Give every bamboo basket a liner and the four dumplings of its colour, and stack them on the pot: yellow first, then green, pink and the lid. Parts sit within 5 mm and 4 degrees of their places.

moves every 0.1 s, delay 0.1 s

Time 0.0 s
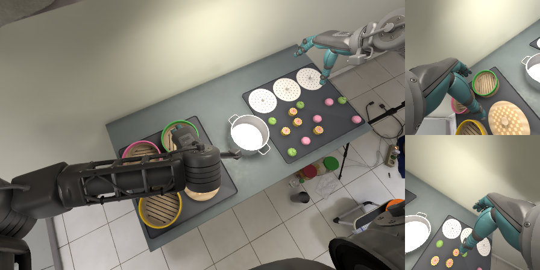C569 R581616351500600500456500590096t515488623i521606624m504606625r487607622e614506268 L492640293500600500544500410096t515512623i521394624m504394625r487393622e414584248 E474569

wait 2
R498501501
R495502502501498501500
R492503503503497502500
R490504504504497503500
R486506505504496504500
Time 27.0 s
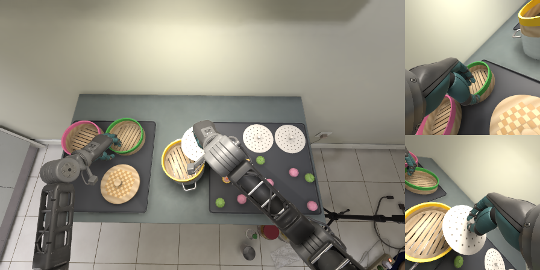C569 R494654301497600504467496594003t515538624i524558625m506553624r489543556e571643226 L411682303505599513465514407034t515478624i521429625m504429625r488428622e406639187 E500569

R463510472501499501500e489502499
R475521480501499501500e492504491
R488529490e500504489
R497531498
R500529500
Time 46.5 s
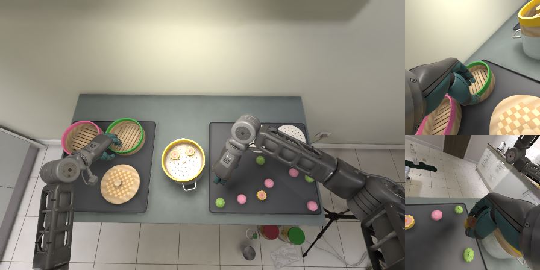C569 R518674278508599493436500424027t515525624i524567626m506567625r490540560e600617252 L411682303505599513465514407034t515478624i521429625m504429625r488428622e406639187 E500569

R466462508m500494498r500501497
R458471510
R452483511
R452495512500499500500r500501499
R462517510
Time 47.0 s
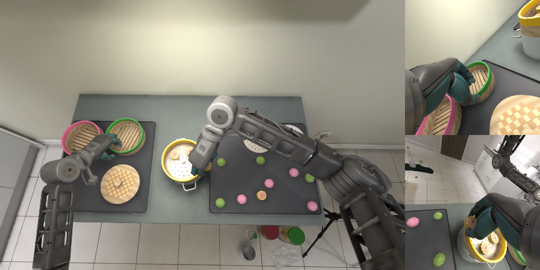C569 R498659283508599493436500423027t515525624i524567626m506567625r490541556e586614264 L411682304505599513465514407034t515478624i521429625m504429625r488428622e406639187 E500569

R475534506500500500500
R489539502
R497534501
R500524501
R501515500
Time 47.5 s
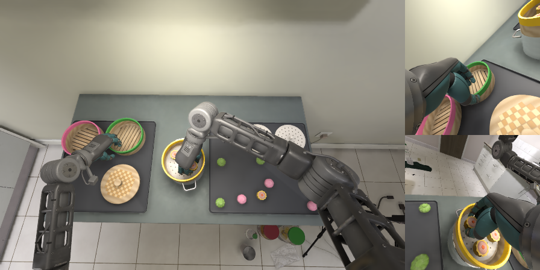C569 R489674286509599493436500423027t515525624i524567626m506567625r490542556e572618265 L411682303505599513465514407034t515478624i521429625m504429625r488428622e406639187 E500569

hold
R500502500
hold
hold
Rt501509498i499495498m500495498r500501500
R500500500t500503500i500498500m500498500
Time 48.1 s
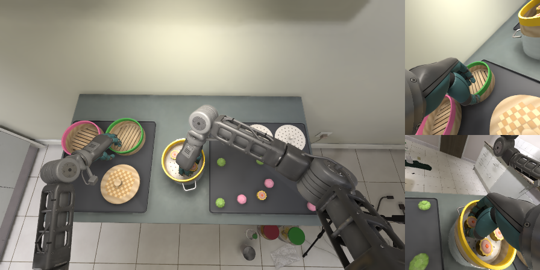C569 R489677286508599493436500423027t515525624i524567626m506567625r490542556e572619264 L411682303505599513465514407034t515478624i521429625m504429625r488428622e406639187 E500569

Rt500499500i500501500m500501500r500499500
Rt500497500i500504500m500504500r500499500
R500494500t500495500i500505500m500505500
R500486500t500487500i500514500m500514500r500499504
R501474500t500490500i500511500m500511500r500499505
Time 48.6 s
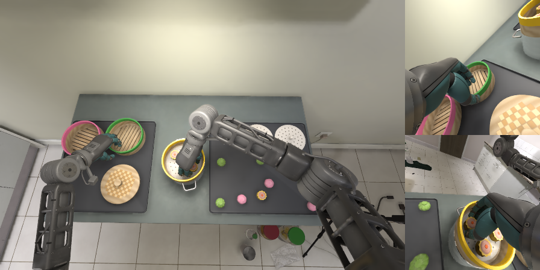C569 R489675286508599493436500423035t515521624i524571626m506571625r490542556e572619264 L411682303505599513465514407034t515478624i521429625m504429625r488428622e406639187 E500569

R503465499t500494500m500507500r500499508e510488507
R516464495500503500500
R530470490500507500500r500500504
R544486484499511499500r500500502
R550500481499515500500i500499500
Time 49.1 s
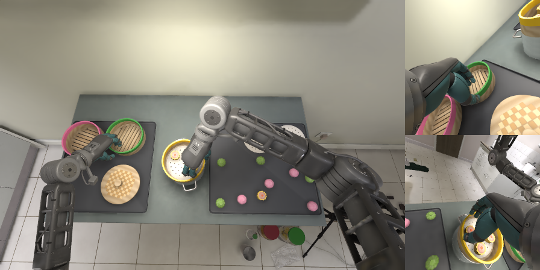C569 R497659283508599493431500428053t515513624i524581626m506581626r490541565e582615265 L411682303506599513465514407034t515478624i521429625m504429625r488428622e406639187 E500569

R552511481499516500500
R551515481499516500500r500500501
R550519482500516500500
R549521483500516500500
R549523483499516500500
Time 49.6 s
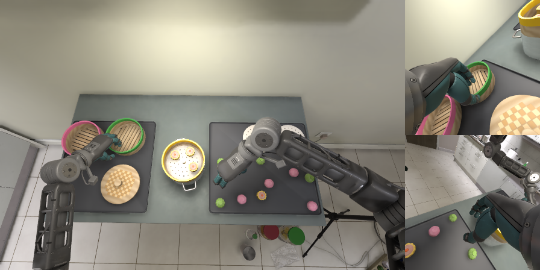C569 R524666273505599491413500451053t515513625i524580626m506581626r490540566e611613245 L411682303506599513465514407034t515478624i521429625m504429625r488428622e406639187 E500569

R548523483500516500500
R548523483500516500500
R547524483500515500500
R540528486500512500500
R530530489500508500500
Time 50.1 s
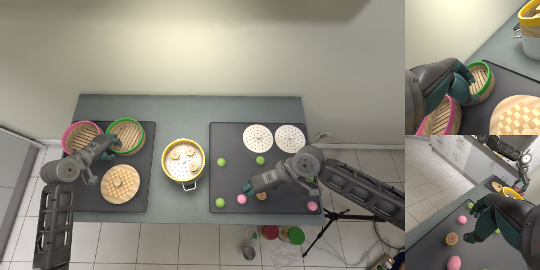C569 R549679264503599489403500478053t515513625i524580626m506581626r490540566e630600223 L411682303506599513465514407034t515478624i521429625m504429625r488428622e406639187 E500569

R517526494500504500500
R507518497e499502500
R501510500e499502503
R500503501
hold
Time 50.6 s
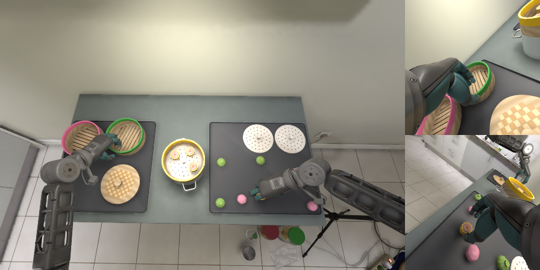C569 R555689261502599489401500483053t515513625i524580626m506581626r490540566e632598219 L411682303505599513465514407034t515478624i521429625m504429625r488428622e406639187 E500569

hold
R500506500t500505500i500495500m500495500
R500512500
R500517499t500505500i500495500m500495500
R500518500t500505500i500494500m500495500
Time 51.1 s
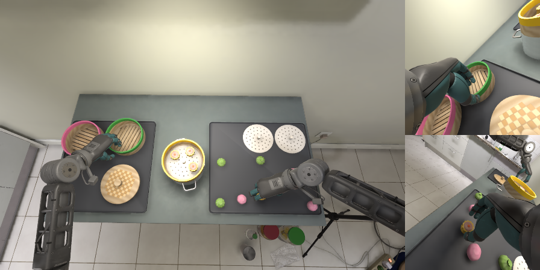C569 R555692261502599489402500483045t515517625i524576626m506576626r490540566e632599219 L411682303505599513465514407034t515478624i521429625m504429625r488428622e406639187 E500569

R500516500t500504500i500494500m500495500
R500511500t500504500i500494500m500494500
Rt500504500i500494500m500494500
Rt500505500i500494500m500494500
R500500500t500505500i500494500m500494500
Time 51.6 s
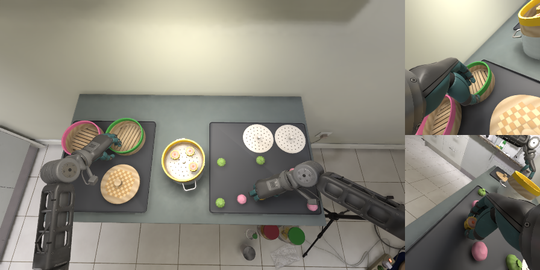C569 R556697261502599489402500483031t515522625i524568626m506568626r490540566e630603219 L411682303505599513465514407034t515478624i521429625m504429625r488428622e406639187 E500569

Rt500500499i500496500m500499500
Rt500505499i499497499m500498499r500500499
R500499500t501510498i499496499m500496498r500500497
R500494500t501514497i499495498m500495498
R500486500500501500500r500500497
R498472501t501513497i499493498m500494498r500500497
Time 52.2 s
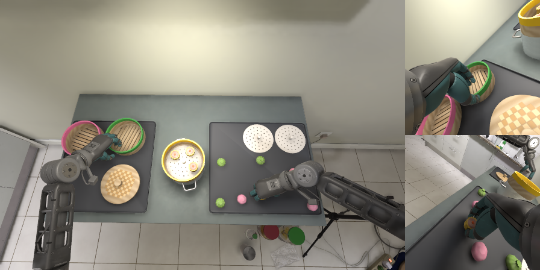C569 R555697261502599489402500483027t515524624i524565626m506566626r490540564e630602219 L411682303505599513465514407034t515478624i521429625m504429625r488428622e406639187 E500569

R492461502500502500500
R479459506500506500500m500493498r500500497
R465464509499511500500
R455470511499514500500r500501497
R451473513500516500500
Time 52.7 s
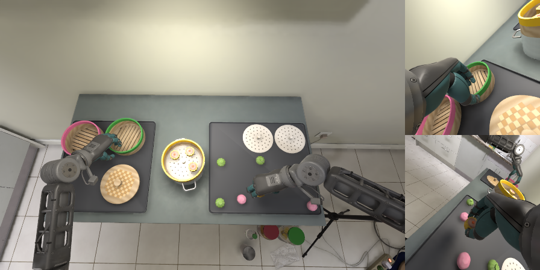C569 R547679263501599489400500492027t515524624i524565626m506566626r490541560e632597220 L411682303506599513465514407034t515478624i521429625m504429625r488428622e406639187 E500569

R451475513500517500500
R451476513500517500500r500501498
R450477513500517500500
R449478513500517501500
R448481513500517501500
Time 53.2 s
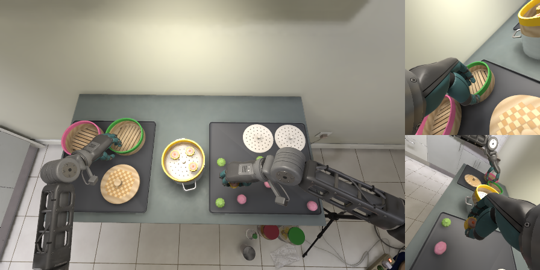C569 R521666270499599489402502521027t515524624i524565626m506566626r490542557e623609229 L411682303505599513465514407034t515478624i521429625m504429625r488428622e406639187 E500569

R448485513500517500500
R447489513500518500500
R446492514500517500500
R446495514501516500500
R448500514501515500500
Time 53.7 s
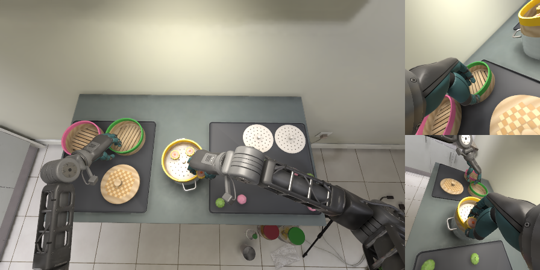C569 R493659278496599489414502550027t515524624i524565626m506566626r490542556e600626240 L411682303505599513465514407034t515478624i521429625m504429625r488428622e406639187 E500569

R459517510500511500500
R472533507500506500500
R487540503
R496537501e499504492
R500527500e503502494
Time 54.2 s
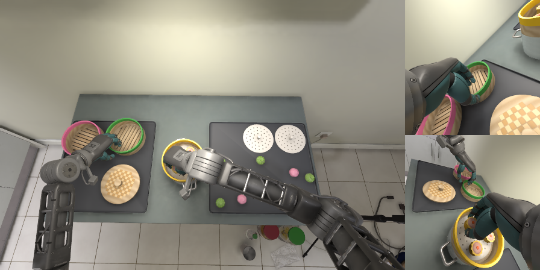C569 R474669283495599490423502564027t515524624i524565626m506566626r490542556e580634242 L411682303505599513465514407034t515478624i521429625m504429625r488428622e406639187 E500569

R501516500e502502496
R501508499e502501497
hold
hold
hold
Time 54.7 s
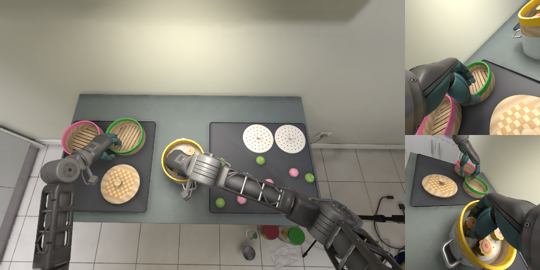C569 R474677283494599491423502564027t515524624i524565626m506566626r490542556e581635240 L411682303505599513465514407034t515478624i521429625m504429625r488428622e406639187 E500569

Rt500506499i499497499m500497499 L500505500t500495500i500505500m500505500r500505500
R500500500t501500500i500499500m500499500 L500510500
Rt500498500i500502500m500502500 L500515500i500505500m500505500r500505500
Rt500496500i500504500m500504500 L500518500t500496500i500505500m500505500r500505500
R500494500t500493500i500511500m500510500r500499502 L500519500t500496500i500505500m500505500r500505500
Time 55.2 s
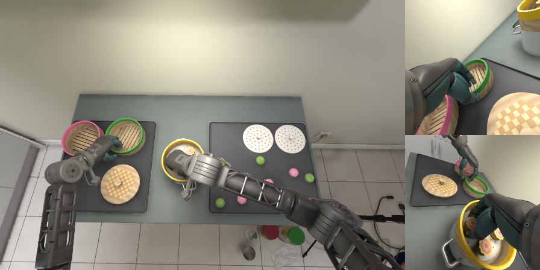C569 R474677283494599491423502564030t515522624i524566626m506567626r490542556e581635240 L411687303505599513465514407024t515473624i521434625m504434625r488433622e407640187 E500569

R500486500r500499505 L501516500i500505500m500505500r500505500
R500474501t500498500i500506500m500505500r500498506 L500512500t500496500i500505500m500506500r500505500
R502465501r500499506 L500508500t500496500i500505500m500505500r500505500
R514462506500501500500t500502500r500499505 L500504500t500496500i500506500m500506500r500505500
R528467513501502500500 Lt500496500i500506500m500506500r500505500
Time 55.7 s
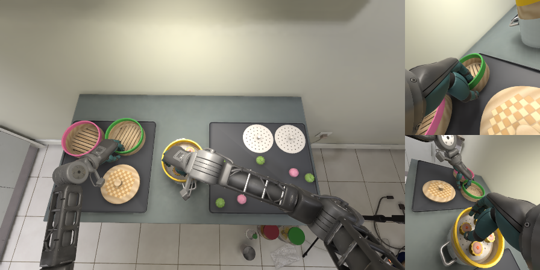C569 R475665283494599491423501564044t515517624i524576626m506576626r490540563e581634242 L411694303506599513465514407011t515467624i521442626m504442626r488441622e407640188 E500569

R541481519501502499500r500500502 Lt500496500i500506500m500506500r500505500
R547495522501502499500 Lt500496500i500506499r500505500
R550502524501503499500 Lt500493498i500505498m500502499r500507500
R551505524501504498500 L500499500t502479491i499513494m500505496
R550507523501503498500 L500495500t504466482i498519490m500508494r501506497
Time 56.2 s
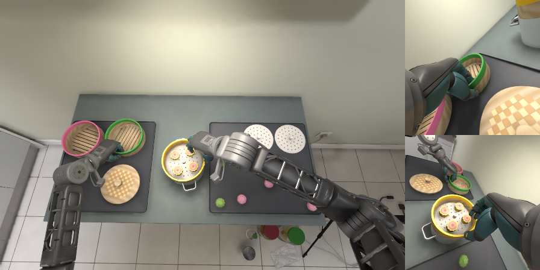C569 R498659294495600493426501568043t515518624i524576626m506576626r490540566e596627242 L411694303506599513465514407003t515465625i521446626m504448626r488448623e408640188 E500569

R549509523501503499500 L500488500t505463480i498521489m501509494r501508496
R549513523501503499500 L500477500i498522489m501509495
R549516523501504498500 L500468500500501500500t503465482r501507497e497499499
R547519523502504498500 L501466500500507500500t502466482i497524488
R546521522502503499500 L502469500501513500500i498525487
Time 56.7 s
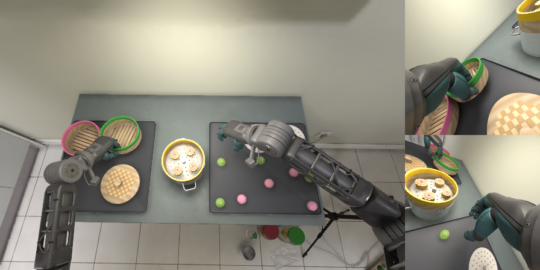C569 R524665306498600495431502572043t515518624i524576626m506576626r490540566e612619236 L411683303506599513464514408000t519461623i520445626m504449624r488451622e406639187 E500569

R546523522501503499500 L502473499501517500500
R546522522501503498500 L503476499500518500500t499468483
R546522522501503498500 L504477499500518500500
R545523522501503499500 L505477498500518500500
R539528518501503499500e503496500 L506477497500518499500
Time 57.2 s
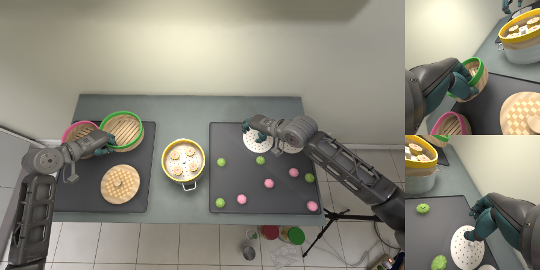C569 R549677318500600498435502576043t515518624i524576626m506576626r490540566e619613231 L413670302509599511437514424000t519461623i521445626m504450624r488451622e394635192 E500569

R529530514501502499500 L505478498500517499500
R517526509 L503482499500512500500t498468483m500508497
R506518504 L503487499500506500500
R501510500 L502493499
Lt497468483i498526487m501508496r501506497
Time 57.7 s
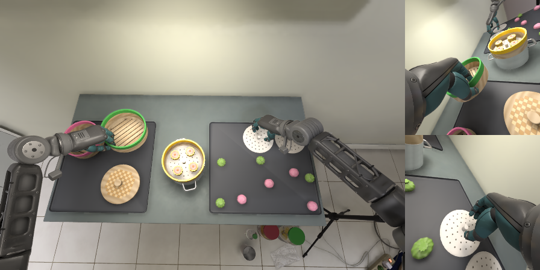C569 R560690323500600498436501577043t515518624i524576626m506576626r490540566e619613232 L416661301511599508422514439000t519461623i521445626m503450625r488450622e387631197 E500569

hold
hold
hold
L501494500
L502488499t496468483i499526486m502508495
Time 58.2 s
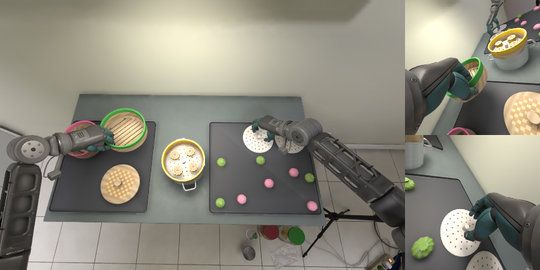C569 R560690323501600499436501577043t515518624i524576626m506576626r490540566e618614232 L416660301511599508422514439000t518461623i520445626m503450625r488451621e387631198 E500569

L508480496501502499500
L517476492501503499500
L531482486501504498500e505503496
L541492481501505498500e510506491
L546498479500505498500e512507489
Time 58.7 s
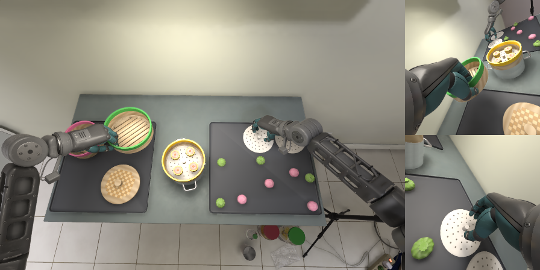C569 R560690323501600499436501577043t515518624i524576626m506576626r490540566e618614232 L425651297513599509420516443000t518461623i521446626m506450625r488451622e386630197 E500569

L547499478501505498500t495468483m499507496
L546499479501506498500
R500500500 L546500478501506498500
L546500479501505497500
L545501479501505497500e515508493
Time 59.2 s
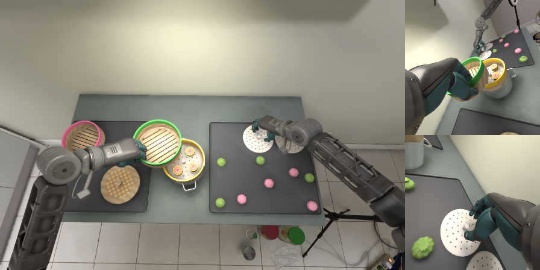C569 R560690323501600498436502577043t515518624i524576626m506576626r490540566e618614232 L447651286516598509415518450000t517461623i521446626m504449625r488450622e392633192 E500569

L541504481e516508493
L534508485500502499500e514506493
L521511490
L508511496t494468483m501508496
L501507499
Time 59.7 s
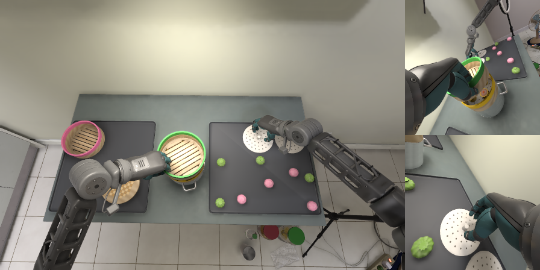C569 R560690323501600499436502577043t515518624i524576626m506576626r490540566e618614232 L467654277519598508413521455000t517461623i521446626m504449625r488450622e399636188 E500569

L500502500
hold
hold
L499503501
L498506502501500501500
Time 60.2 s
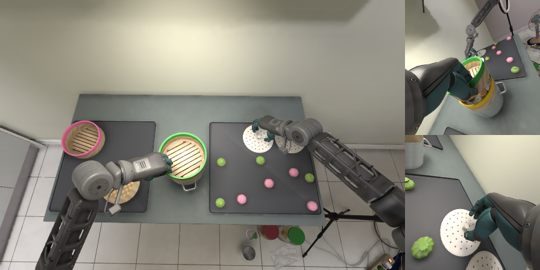C569 R560690323501600499436502577043t515518624i524576626m506576626r490540566e618614232 L467656277520598508413521455000t516461623i521446626m505449625r488449622e399636187 E500569

L497509502
L498509502
L499509501
L500508501t494468483i498525487r501508496
L500507500501500499500
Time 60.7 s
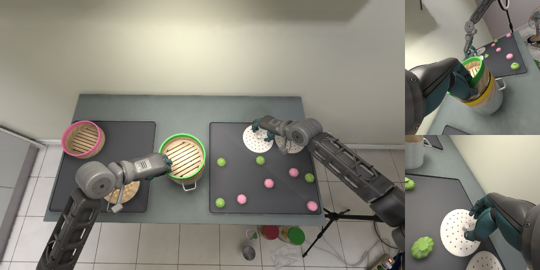C569 R560690323501600499436502577043t515518624i524576626m506576626r490540566e618614232 L466660278518598509413520455000t516462623i521446626m505449625r488449622e399636186 E500569

L500506501502500498500
L500507502502500498500
L500506502502500498500
L500503501
hold
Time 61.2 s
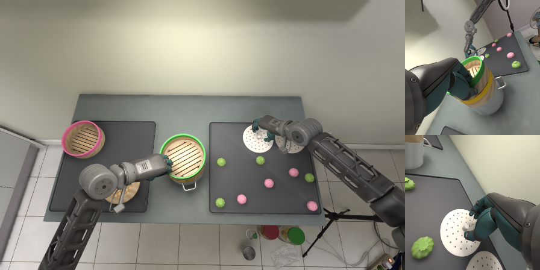C569 R560690323501600499436501577043t515518624i524576626m506576626r490540566e618614232 L466664279521597511414524455000t516462623i521446626m505449625r488449622e399636185 E500569

hold
R500505500t500505500i500494500m500494500 L500501500t495476489i498519491m500506497r501507497
R500511500 Lt497491497i500507498m500502499r500502499
R500515500i500494500m500494500 Lt500501500i499499500m500499500r500499500
R500516500t499504500i500494500m500494500 Lt500502500i498497500m500496500r500497500
R500514500t499504500i500494500m500494500 L500495500t500504500i500495500m500495500r500495500
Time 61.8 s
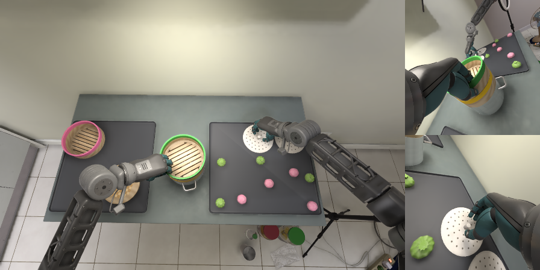C569 R560694323501600498436502577033t516522624i524570626m506570626r490540566e617615232 L466664279521597512414524455002t516463624i522445626m505449625r487448623e399636184 E500569

R500510500t500504500i500494500m500494500 L500487500t499516500i500482500m500482500r500478500
R500505500t500505500i500494500m500494500 L499474500t499517500i499483499m500486500r500481500e500501505
Rt500505500i500494500m500494500 L496465501500499500500t499510500i499489499m499486500r501488499
Rt500505500i500493500m500494500 L483466504500496500500m499494500r500497499
Rt500505500i500493500m500493500 L466474508499493501500t500498500i500501500
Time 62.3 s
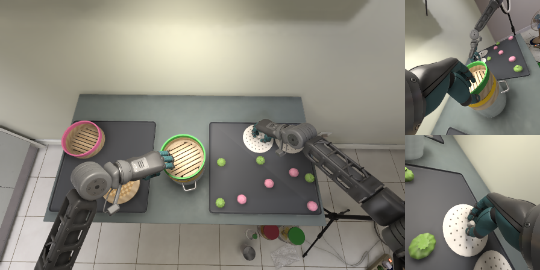C569 R560698323501600498436502577018t515528625i524561626m506561626r490540566e615617232 L466654279521597512414524455035t515479624i521428625m505432625r487429622e399636186 E500569

Rt500505500i500493500m500493500 L454489510499488501500e492493490
Rt500505500i500493499m500493499 L449502511499483500500e500494481
Rt500503499i499497499m500498499 L448512511498481500500e504495479
Rt501507497i498497498m500497497r500500499 L447515511498481501500e505496483
Rt501512496i498496498m499496497r500500497 L448517512499481501500
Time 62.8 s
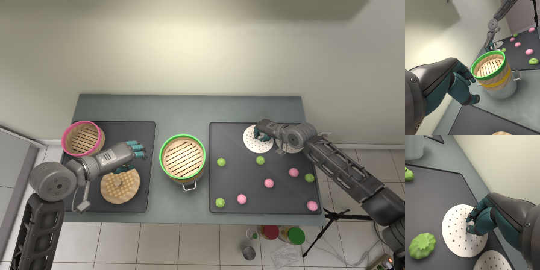C569 R560698323501600499436502577006t515532625i525553626m507554626r490540566e615617232 L442650284518597514427523435034t515478624i521429625m504428625r487428622e396632181 E500569

R499499500t501513496m499495497 L449518511498481501500
R500494500t501510497m499496498r500500497 L449518511498481501500
R500486501t500507498r500500497 L449518512499481502500
R500473500i499495498 L449519512499481502500e509505501
R499461499r500500497 L450519512498481501500
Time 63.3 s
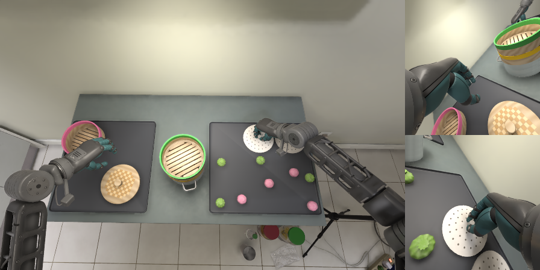C569 R560695323501600499436501577005t515535624i524554626m506554625r490540562e616616232 L415659291511598516453519414034t515478624i521429625m504428625r487428622e399632176 E500569

R493452497r500501497 L450518512498481501500
R485448495 L449518512499481502500
R477450491 L449518512499481502500
R474452489t500508498r500501498 L451520511499482501500
R473456489501500500500t500509497i498495498 L458524510499487501500
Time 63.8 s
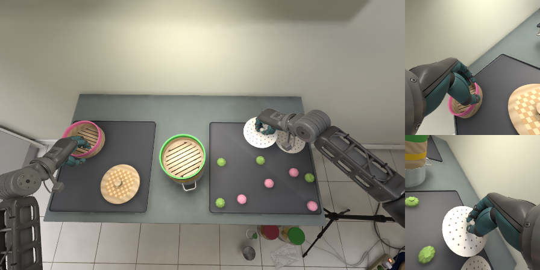C569 R554671321501600499437501577005t515534624i524554625m506554625r490541558e622609231 L388669297504599515485516402034t515478624i521429625m504428625r487428622e401635180 E500569

R475460490t500510497m500495498 L467527507499492501500
R482471492500500501500t500508497m500496498r500501499 L481524504500496501500e503504510
R489482496t501509497 L493518502
R495492498t500508498i499495498 L500510501
Rt500506499i499496499m501497499 L500503500
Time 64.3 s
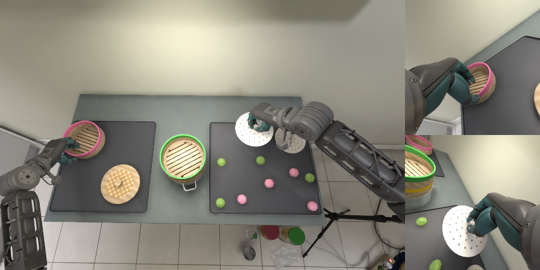C569 R544654316500600500437500577005t515534624i523554625m506554625r490542556e622607234 L373681300501599515499515401034t515478624i521429625m504428625r487428622e402637186 E500569

hold
Rt500507498
R500500500
R495499498
R489496495
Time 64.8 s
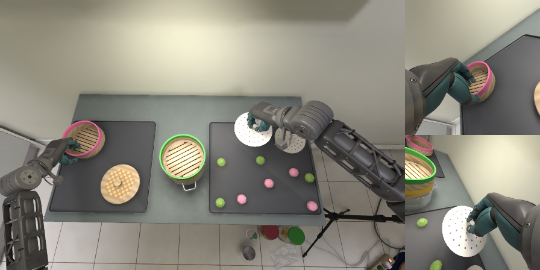C569 R543653316500600500437500577005t515534624i524554626m507554626r490543556e622607234 L373682300501599515499515401034t515478624i521429625m504428625r487428622e402637186 E500569

R478492491
R468488487
R459486484500500501500
R454486483
R452488481501500501500e475515518
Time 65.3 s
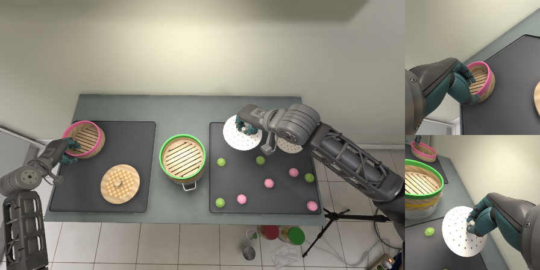C569 R530648311500600500437500577005t515534624i524554626m507554626r490543556e617611238 L373682300500599515499515401034t515478624i521429625m504428625r487428622e402637186 E500569

R452488481
R452491481500499501500t500508498i499495498m499496498
R451493481500499501500m499495498
R450495481500500502500t501509497
R451497480
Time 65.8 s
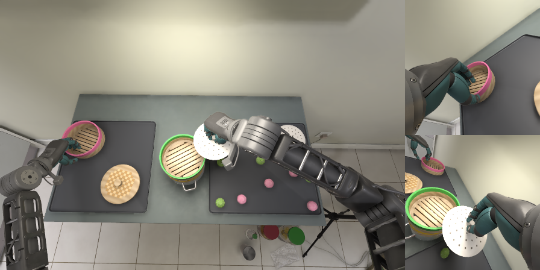C569 R504643301498600501436499577005t515534624i524554626m506554626r490543556e601620248 L373682300500599515499515401034t515478624i521429625m504428625r487428622e402637186 E500569

R453502481501500501500
R456508483
R469520488
R485529494
R496532498
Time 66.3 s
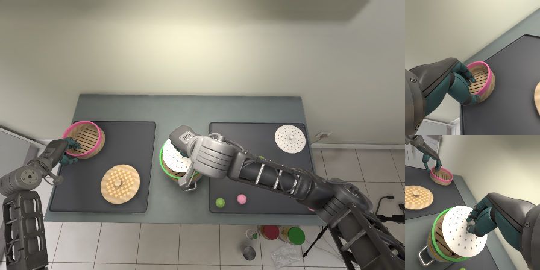C569 R481646292497600502436497577005t515534624i524554626m506554626r490543556e582627252 L373682300500599515499515401034t515478624i521429625m504428625r487428622e402637186 E500569

R500530499t500506498i499496498m500497498
R500528500e505504492
R500527500e505503493
R501522501
R500516500
